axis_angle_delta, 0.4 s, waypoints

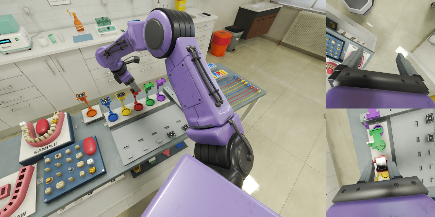R 558 -422 189, -13 -39 -91, -92 38 -3, 37. L 380 448 343, 0 0 -100, 0 100 0, 94. Base. Head -53 48. Camera 98 -63 650, 40 -53 -75, -80 -61 0

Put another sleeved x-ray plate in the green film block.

right position: -8.2 2.8 0.2; rotation: 0.06 0.36 -0.93 2.0; gripper: 4.5
left position: -0.1 0.0 0.0
base: 0.0 0.0 0.0
